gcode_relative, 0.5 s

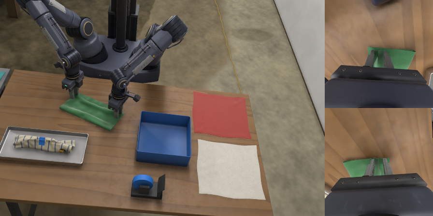R 353 -181 17, 0 0 -100, -92 39 0, 24. L 448 45 17, 0 0 -100, 92 -39 0, 25. Base. Camera 1541 139 1248, -68 7 -73, -3 99 12

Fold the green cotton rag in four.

T1 G91 G1 X3.7 Y-1.6 Z-0.5 A0.0 B0.0 C0.0 S16.0
T2 G91 G1 X3.9 Y-1.6 Z0.1 A0.1 B0.1 C0.0 S17.0
